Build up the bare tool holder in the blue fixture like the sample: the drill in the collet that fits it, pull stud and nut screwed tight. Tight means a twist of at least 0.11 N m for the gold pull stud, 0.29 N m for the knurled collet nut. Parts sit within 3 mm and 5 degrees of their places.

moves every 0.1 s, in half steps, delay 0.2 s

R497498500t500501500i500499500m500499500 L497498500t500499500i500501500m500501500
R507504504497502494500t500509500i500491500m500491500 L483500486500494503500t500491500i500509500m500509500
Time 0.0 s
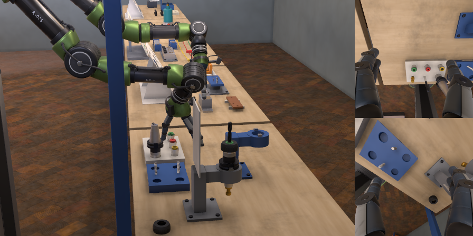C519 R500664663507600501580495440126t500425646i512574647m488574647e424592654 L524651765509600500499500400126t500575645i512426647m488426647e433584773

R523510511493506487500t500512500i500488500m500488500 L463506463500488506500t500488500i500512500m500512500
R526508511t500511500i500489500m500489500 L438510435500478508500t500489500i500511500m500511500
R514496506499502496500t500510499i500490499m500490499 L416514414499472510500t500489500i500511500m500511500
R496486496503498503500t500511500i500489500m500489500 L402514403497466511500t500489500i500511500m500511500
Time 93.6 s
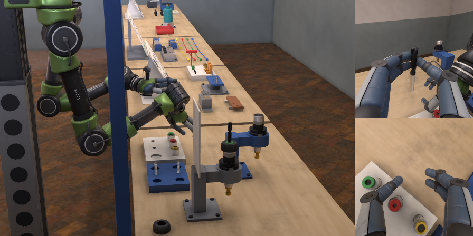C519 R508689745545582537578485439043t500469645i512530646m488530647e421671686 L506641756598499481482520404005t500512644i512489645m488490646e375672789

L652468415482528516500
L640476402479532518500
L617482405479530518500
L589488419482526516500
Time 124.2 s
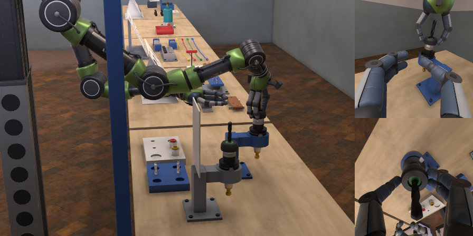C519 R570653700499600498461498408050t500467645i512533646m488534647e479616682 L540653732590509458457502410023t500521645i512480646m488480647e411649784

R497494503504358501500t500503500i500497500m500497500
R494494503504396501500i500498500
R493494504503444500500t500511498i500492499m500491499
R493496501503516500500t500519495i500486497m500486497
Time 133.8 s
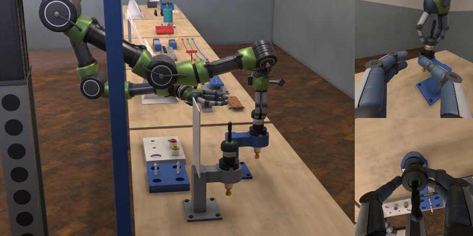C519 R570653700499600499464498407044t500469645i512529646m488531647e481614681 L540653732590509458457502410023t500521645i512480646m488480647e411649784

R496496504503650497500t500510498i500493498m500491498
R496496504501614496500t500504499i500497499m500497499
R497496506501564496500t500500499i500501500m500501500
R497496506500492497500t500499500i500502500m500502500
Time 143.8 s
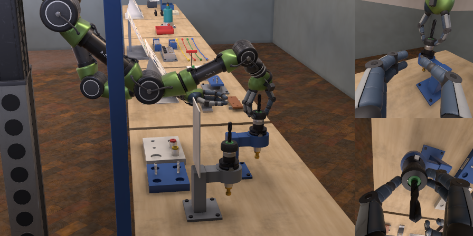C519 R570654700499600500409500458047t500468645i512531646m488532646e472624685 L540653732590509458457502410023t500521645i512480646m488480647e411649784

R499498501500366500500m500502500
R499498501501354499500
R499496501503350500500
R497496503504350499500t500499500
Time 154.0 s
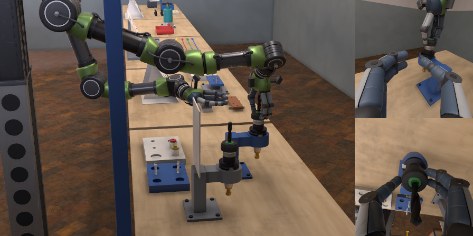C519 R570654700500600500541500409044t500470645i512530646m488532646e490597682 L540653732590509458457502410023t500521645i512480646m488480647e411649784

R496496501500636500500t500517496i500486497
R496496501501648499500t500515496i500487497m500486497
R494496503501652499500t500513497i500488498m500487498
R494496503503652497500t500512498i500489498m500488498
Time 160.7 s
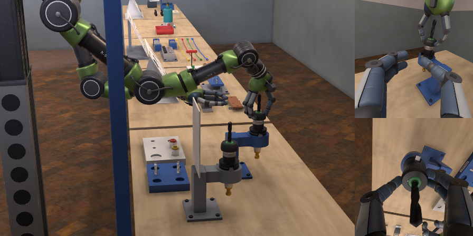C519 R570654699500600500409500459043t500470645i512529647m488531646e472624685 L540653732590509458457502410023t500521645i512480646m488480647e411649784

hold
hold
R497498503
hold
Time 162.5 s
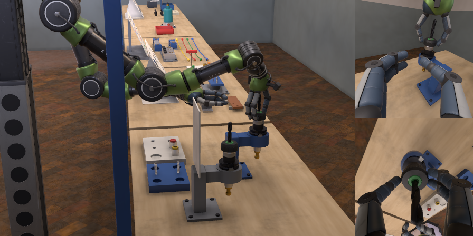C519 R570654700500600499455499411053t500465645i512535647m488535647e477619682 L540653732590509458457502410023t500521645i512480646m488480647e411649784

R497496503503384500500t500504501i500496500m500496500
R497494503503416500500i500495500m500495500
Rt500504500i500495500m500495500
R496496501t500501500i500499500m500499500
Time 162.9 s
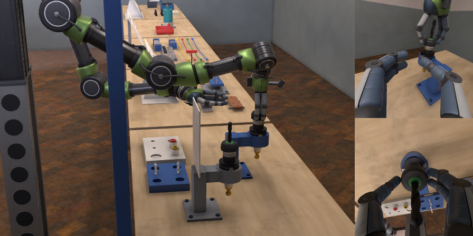C519 R570654700500600500510500401047t500468646i512532647m488533647e485607681 L540653732590509458457502410023t500521645i512480646m488480647e411649784

R496498501500496500500t500511497i500491498m500491498
R496498501500502500500t500522493i500483496m500483496
R496498501500512500500t500529489i500477493m500477493
R497496500500550500500t500526491i500479494m500479494
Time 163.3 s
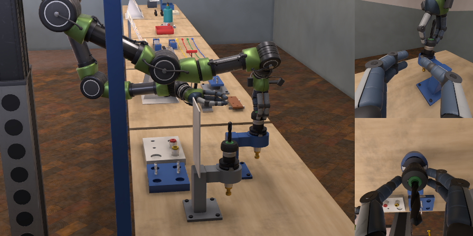C519 R570654700500600500514500401044t500470645i512531647m488531646e486606681 L540653732590509458457502410023t500521645i512480646m488480647e411649784

R497496500500586500500
R497496500501582499500t500524492i500480495m500480495
Rt500523493i500481495
Rm500481495
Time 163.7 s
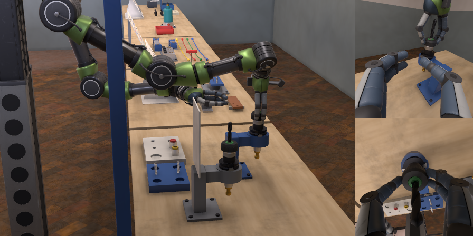C519 R570654700499600499482499402043t500471644i512530646m488531646e481613681 L540653732590509458457502410023t500521645i512480646m488480647e411649784

Rt500522493
Ri500482495
hold
R496496501500506500500t500521494m500482496
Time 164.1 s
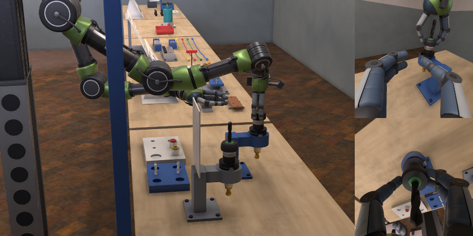C519 R570654700500600500473500404043t500471645i512530646m488531646e480615681 L540653732590509458457502410023t500521645i512480646m488480647e411649784

R496496501500526500500
R496496501500546500500
R496496501500544500500
hold
hold
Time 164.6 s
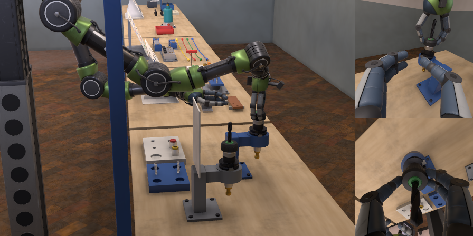C519 R570654700500600500456500410043t500470645i512530646m488531646e478617681 L540653732590509458457502410023t500521645i512480646m488480647e411649784

hold
hold
hold
R497496503500518500500t500520494i500483496m500483496
R497496503500532500500
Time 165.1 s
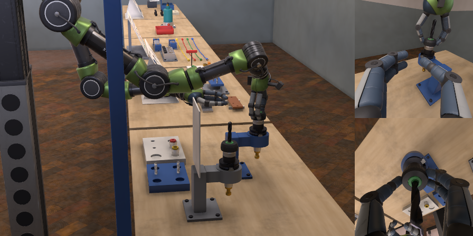C519 R570654700500600500453500412043t500470645i512530646m488531646e477618682 L540653732590509458457502410023t500521645i512480646m488480647e411649784

R497496503501532499500
hold
hold
hold
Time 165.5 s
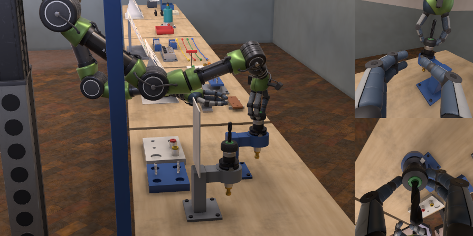C519 R570654700500600500442500419043t500470645i512530646m488531646e476620682 L540653732590509458457502410023t500521645i512480646m488480647e411649784

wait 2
Rt500510498i500492499m500491499
Rt500499500i500499500m500499500
Rt500498500i500501500m500501500
Rt500497500i500502500m500502500
Rt500497500i500503500m500503500
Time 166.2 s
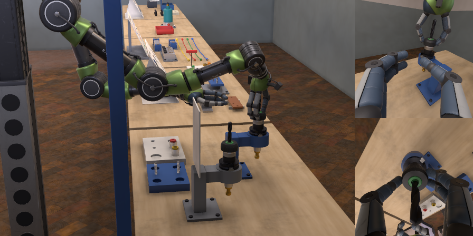C519 R570654700500600500441500419046t500468645i512531647m488532647e476620682 L540653732590509458457502410023t500521645i512480646m488480647e411649784

Rt500494500i500506500m500506500
Ri500506500
R497498500m500503500
Rt500498501i500502500
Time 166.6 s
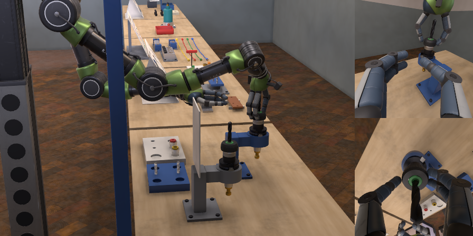C519 R570654700500600501440501420056t500463645i512537647m488537647e476620682 L540653732590509458457502410023t500521645i512480646m488480647e411649784

hold
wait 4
R497488500
R497470500
R492448503497496497500
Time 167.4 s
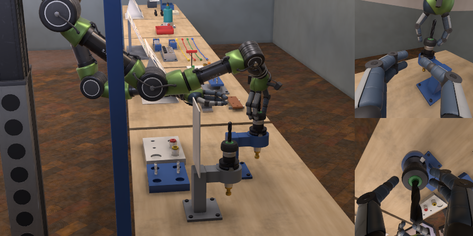C519 R570654700500600501440501420060t500461646i512538647m488538647e476620682 L540653732590509458457502410023t500521645i512480646m488480647e411649784

R482428507497488492500
R459424507494472483500
R432436500493452470500
R411452482489436460500
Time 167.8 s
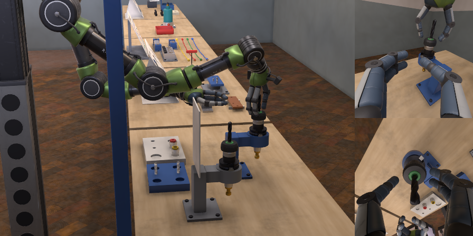C519 R569646700503600500443501418060t500461646i512538647m488538647e475620682 L540653732590509458457502410023t500521645i512480646m488480647e411649784

R399462457486428452500
R394466431484428445500
R391468406483430441500
R394472400486438443500
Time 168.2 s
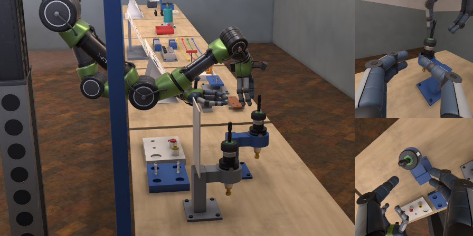C519 R557638697525597498473505404060t500461646i512538647m488538647e463633679 L540653732590509458457502410023t500521645i512480646m488480647e411649784

R405480411490450451500
R428488437494466466500
R456494465497480480500
hold
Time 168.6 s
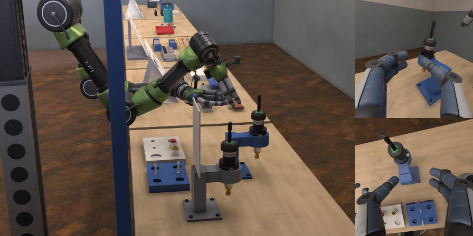C519 R542634682552585505507502400060t500461646i512538647m488538647e447642672 L540653732590509458457502410023t500521645i512480646m488480647e411649784

hold
hold
hold
hold
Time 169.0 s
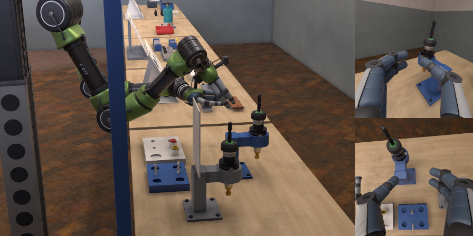C519 R539634679557582508513500401060t500461646i512538647m488538647e444643671 L540653732590509458457502410023t500521645i512480646m488480647e411649784

hold
hold
hold
hold
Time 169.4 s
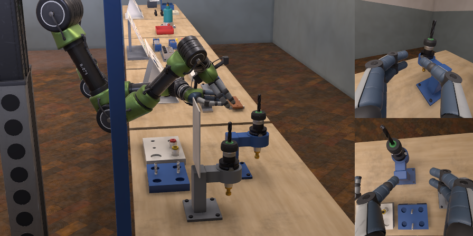C519 R539634679557582508513500401060t500461646i512538647m488538647e444643671 L540653732590509458457502410023t500521645i512480646m488480647e411649784

hold
hold
hold
hold
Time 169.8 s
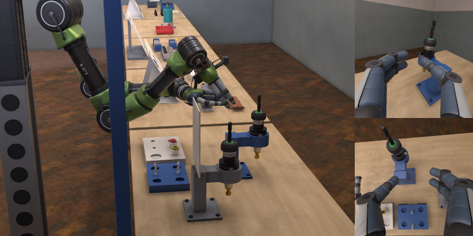C519 R539634679557582508513500401060t500461646i512538647m488538647e444643671 L540653732590509458457502410023t500521645i512480646m488480647e411649784

done
